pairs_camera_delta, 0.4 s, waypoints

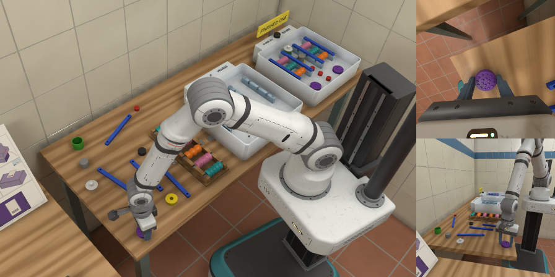R -209 297 1377, -6 66 75, -49 -67 55, 48. Base. Camera 1255, 7 -66 -75

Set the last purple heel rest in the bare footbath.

position x=+11 y=-31 z=-22 rotation rx=+0.0 ry=+0.4 rz=+0.4 grip=-10 | base forward=+0 left=+0 turn_left=+0.0
